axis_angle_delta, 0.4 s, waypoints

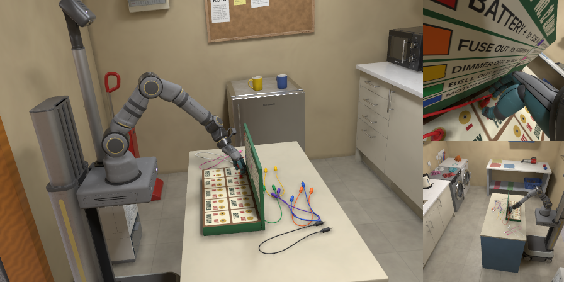R 544 15 79, 19 9 -98, 42 -91 0, 32, tips 9 17 104, 18 62 105, 3 61 105. Base. Camera 450 -1336 756, -1 93 -37, 100 -3 -9

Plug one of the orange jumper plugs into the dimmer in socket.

position: 0.0 0.0 0.4; rotation: 0.43 0.88 -0.22 0.3; gripper: 0.6; thumb: 0.4 0.7 -0.1; index: -0.5 -0.5 -0.1; middle: 0.2 -2.4 -4.3
base: 0.0 0.0 0.0
